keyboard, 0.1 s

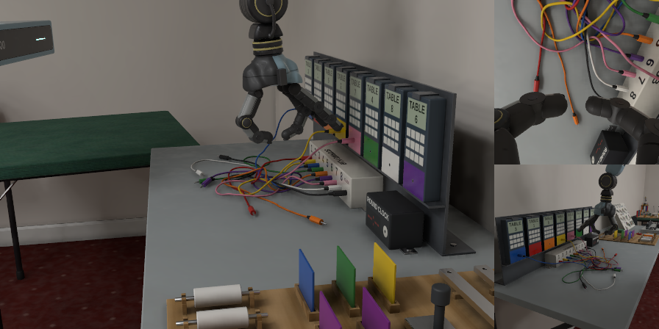R 56 275 1174, 9 100 1, 93 -9 34, 20, tips 0 -23 158, 30 124 157, 0 20 160, -30 124 157. Base. Camera 411, -1 27 96, 100 3 0

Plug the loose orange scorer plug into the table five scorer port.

> d7 f11 s14 e3 j1 x1
